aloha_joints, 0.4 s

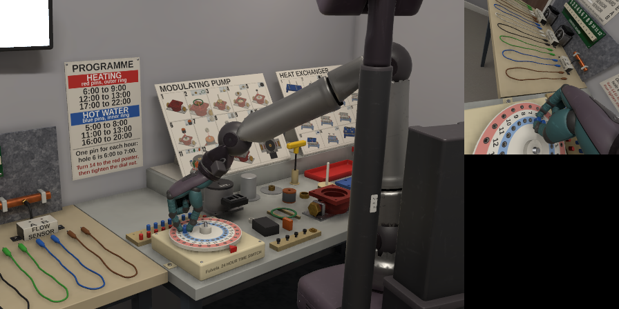R joints -16 7 39 113 6 25 -17, 305 378 68, 0 0 -100, 42 91 0, 0, tips 15 36 124, 16 56 125, 7 45 62, -10 43 56, -22 42 51. Torso joints 534. Base. Camera -823 703 585, 89 -35 -28, -36 -93 1
[-0.272, 0.130, 0.679, 1.978, 0.112, 0.434, -0.304, 0.00, 0.015, 0.036, 0.124, 0.016, 0.056, 0.125, 0.007, 0.045, 0.062, -0.010, 0.043, 0.056, -0.022, 0.042, 0.051, 0.534, 0.000, 0.000, 0.000]

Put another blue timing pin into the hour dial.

[-0.273, 0.130, 0.679, 1.978, 0.111, 0.433, -0.304, 0.05, 0.015, 0.032, 0.124, 0.016, 0.059, 0.126, 0.007, 0.045, 0.062, -0.010, 0.042, 0.056, -0.021, 0.041, 0.051, 0.534, 0.000, 0.000, 0.000]
